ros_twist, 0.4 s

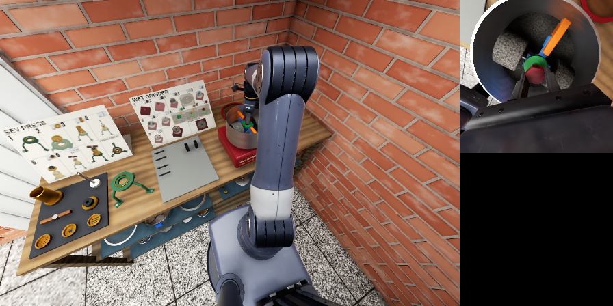R 539 -137 234, -1 1 -100, 83 -55 -1, 33. Base. Camera 9 130 757, 55 -18 -81, -31 -95 0

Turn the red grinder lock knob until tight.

twist: {linear: {x: -0.001, y: 0.000, z: 0.000}, angular: {x: -0.01, y: 0.00, z: -2.02}}
gripper: {position: 0.000}
cmd_vel: {linear: {x: 0.000, y: 0.000}, angular: {z: 0.000}}
